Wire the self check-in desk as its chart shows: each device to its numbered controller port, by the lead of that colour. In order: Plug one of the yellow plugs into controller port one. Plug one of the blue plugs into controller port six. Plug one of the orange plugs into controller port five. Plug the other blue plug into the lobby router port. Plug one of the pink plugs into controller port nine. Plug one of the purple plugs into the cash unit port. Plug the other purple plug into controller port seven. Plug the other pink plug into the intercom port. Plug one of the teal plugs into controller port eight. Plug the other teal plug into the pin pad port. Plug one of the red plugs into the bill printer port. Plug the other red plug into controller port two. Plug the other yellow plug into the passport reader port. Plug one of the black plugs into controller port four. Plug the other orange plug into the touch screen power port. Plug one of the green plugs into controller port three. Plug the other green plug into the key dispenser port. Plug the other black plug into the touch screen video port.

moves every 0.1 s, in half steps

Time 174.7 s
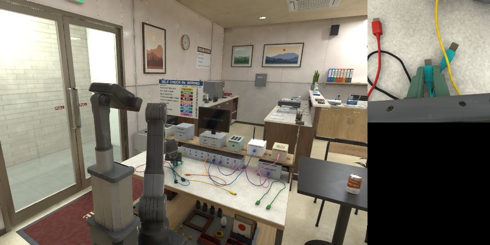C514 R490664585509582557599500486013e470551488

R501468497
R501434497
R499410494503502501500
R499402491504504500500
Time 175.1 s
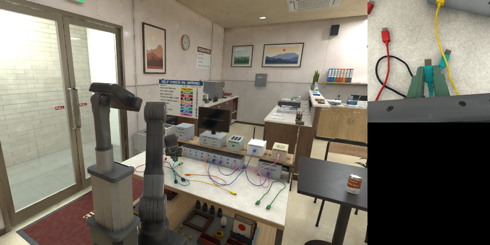C514 R490652584509581558599500485013e470548479

R499396487506504499500
R500394484508506498500
R501394481511506498500
R501394481512506497500
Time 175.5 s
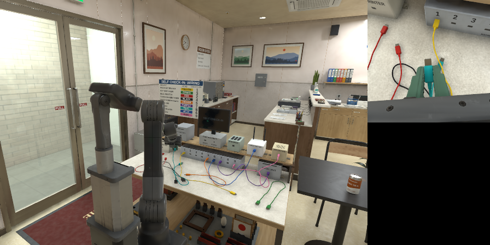C514 R490630581512578562598500481013e470544463

R501394478512508497500
R499394479512508497500
R499394479512506497500
R499394479512506497500
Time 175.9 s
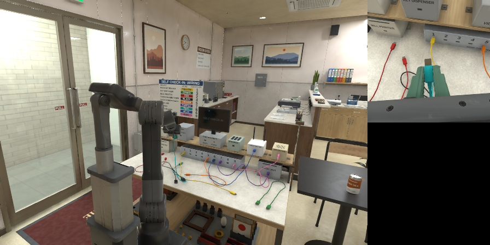C514 R489607577517571568597500476013e471543448

R502394480512508497500
R501394481511508496500
R499394479511506496500
R499394479512506497500
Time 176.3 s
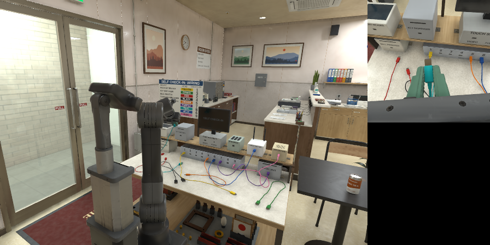C514 R489584572522565573596500471013e472543438

R502394480511508496500
R501394481511508496500
R499394479511506496500
R501394478513506495500
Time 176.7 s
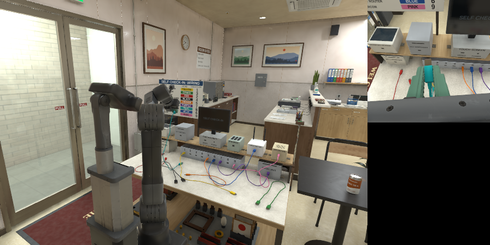C514 R489560568528558577594500466013e473544433

R501394478513508495500
R501394481511508496500
R501394481511506496500
R502394480511506496500
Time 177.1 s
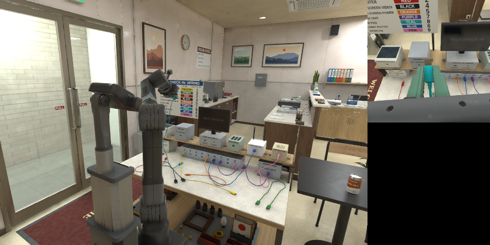C514 R489537563534550580592500461013e474544432

R501394478511508496500
R499394479513508495500
R499394479512506493500
R501394478510506494500
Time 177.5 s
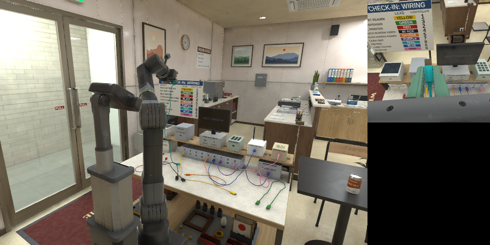C514 R489514558540541582590500456013e474543437

R501394481511508496500
R501396481512508493500
R502410483510506494500
R503426485509504495500
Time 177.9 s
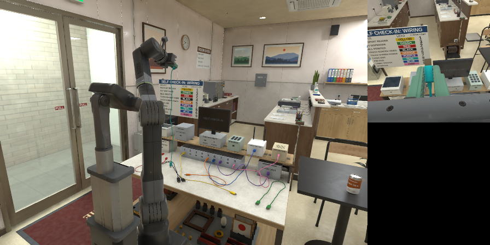C514 R489493554546533583588500452013e470543448

R502458492
R501486497
hold
hold
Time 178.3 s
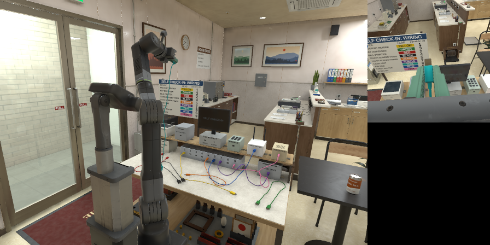C514 R489487553547531583587500451013e469543452

hold
hold
hold
hold
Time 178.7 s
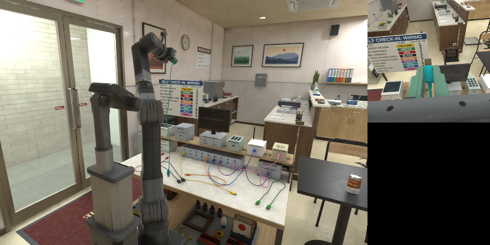C514 R489487553547531583587500451013e469543452

hold
R528500484500504500500
R557498467500506500500
R580494451501506502500
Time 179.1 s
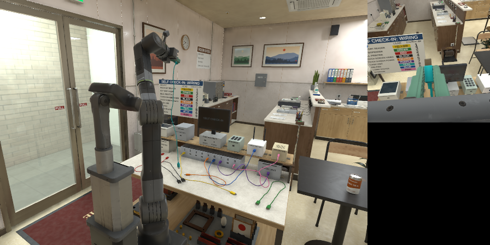C514 R495487550549531582586499449013e470543449

R589492443501508502500
R595492440500510500500
R596496442499510498500
R596502442498510501500
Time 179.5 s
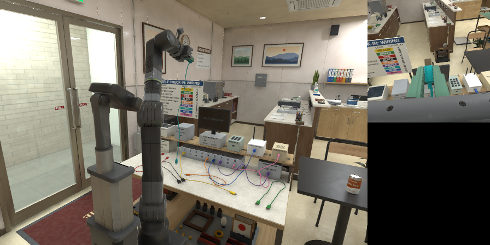C514 R515486538553531579583500444013e471543441

R595510444497510502500
R592526448497510502500
R588546453495510503500
R578566459491510505500
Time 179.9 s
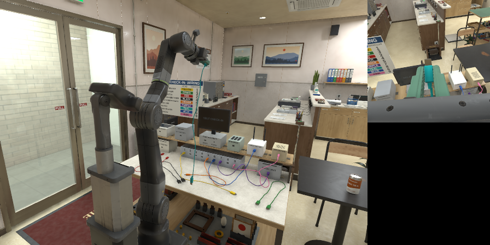C514 R535491526557533575579500439013e467543436

R568582469491510508500
R554596482489510509500
R544602488487508510500
R538606489487508510500
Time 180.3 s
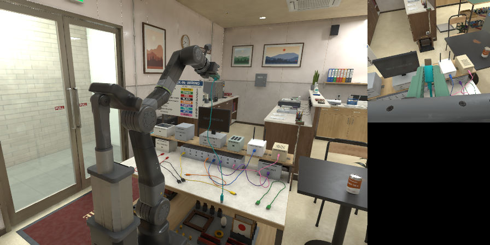C514 R547511522560542568575500434013e462544432

R536606490490508511500
R536606490490508511500
R534606491489506509500
R535606493487506510500
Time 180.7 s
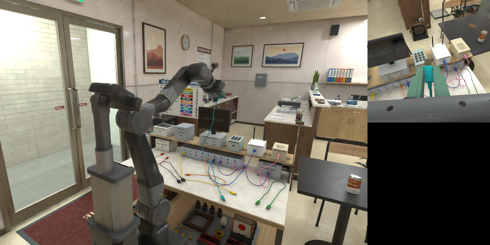C514 R555534520560551562572500430013e458545429

R535604493488508512500
R535604493490508511500
R534604491490506511500
R534604491490506511500
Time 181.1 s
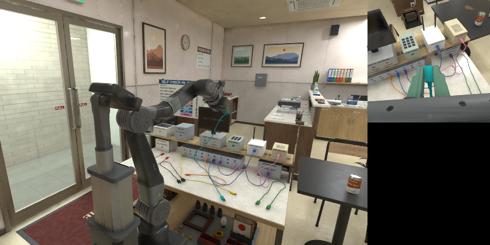C514 R563557518558561554568500427013e458545432

R534604491490508511500
R534604491490508511500
R534606494490506511500
R529606502492504510500
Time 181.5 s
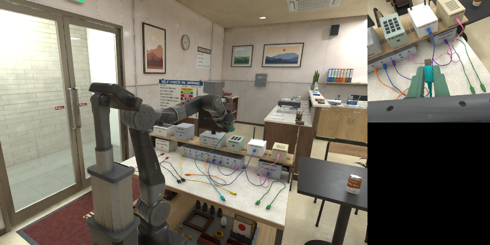C514 R570580516555569547564500424013e462544437

R523606512492500510500
R519602524493496509500
R513600534494494506500
R504596546494490506500
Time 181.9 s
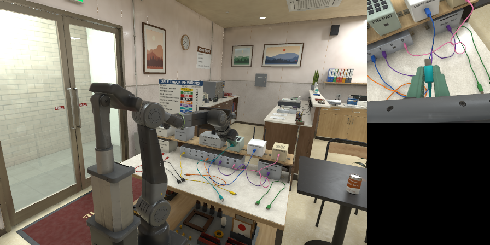C514 R575603521550574544566500425013e470543445

R498592557496486505500
R495586566499484503500
R490580573498480501500
R486576575498480501500
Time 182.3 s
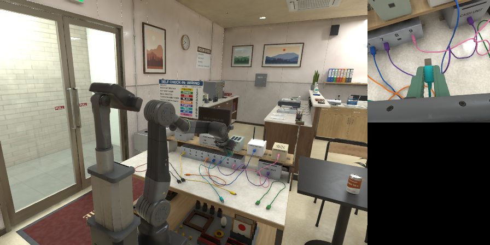C514 R574622535543577547574500433013e480544456

R486578575500480500500
R486578575500480500500
R488576574499480503500
R492570570499482503500
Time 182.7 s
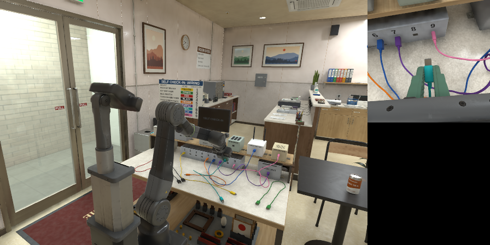C514 R572639552535578552583500445013e489547470

R502562562500488500500
R510554552502492499500
R516546546
R517538537
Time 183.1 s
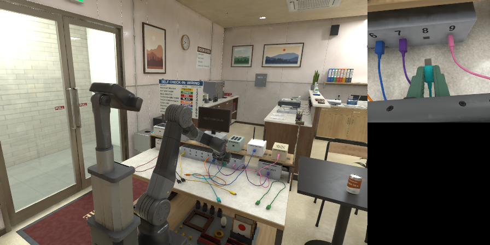C514 R574652564531578555587500451013e498552482

R516530530500500500500
R509516516
hold
hold
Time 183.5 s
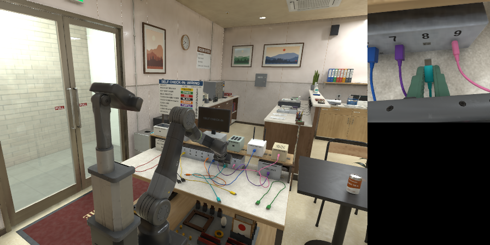C514 R576656568531578555587500451013e501555487

R499498498
hold
hold
R497498499
R496496498
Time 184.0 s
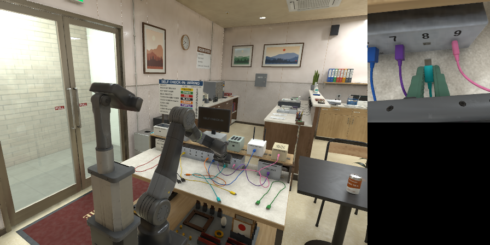C514 R576656568531578555587500451013e501555487

hold
hold
hold
R505498509
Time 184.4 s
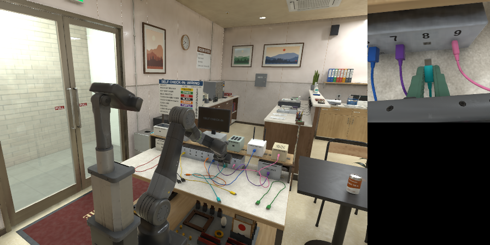C514 R576656568531578555587500451013e501555487

R510498517
R510500522
R509498520502500499500
R510496517
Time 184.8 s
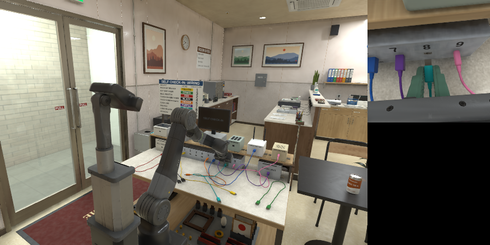C514 R578656573531577555587500451013e503557490

R508498514
R508500514
R507498517
R507500517
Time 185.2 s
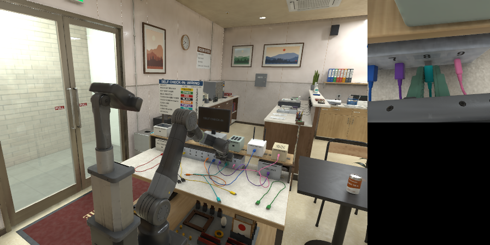C514 R580656576531577555587500451013e504559492

R509504520
R506504515
hold
R503504505
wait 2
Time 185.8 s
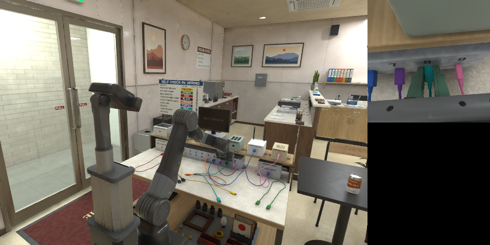C514 R581656578531577555587500451013e505560493

R498502501
R496500498
hold
hold
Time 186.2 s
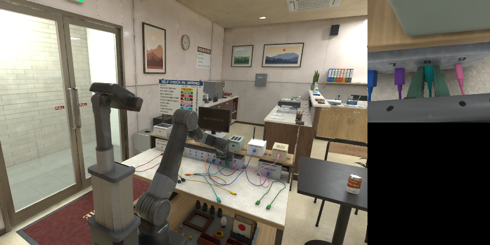C514 R581656578532577555587500450013e505559493

R498500497500500500512
hold
hold
hold
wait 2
